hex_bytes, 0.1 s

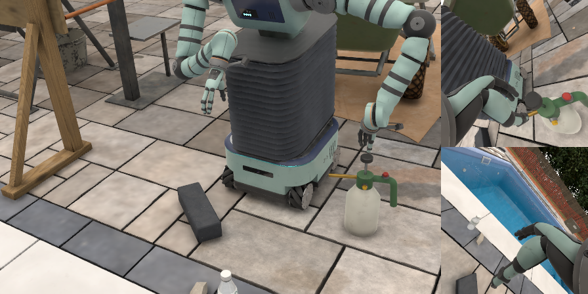R -69 713 1449, 0 100 0, -53 0 -85, 81, tips 13 -10 103, 18 89 104, 3 90 105. L 436 920 1463, 0 100 0, 8 0 -100, 36, tips 12 -15 104, 18 -64 105, 4 -64 105. Camera 1301, -4 52 86, 100 8 0

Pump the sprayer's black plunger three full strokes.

80080080080080080000080080080080080080080080080082280F8468018049158CF800800800800800800800800800
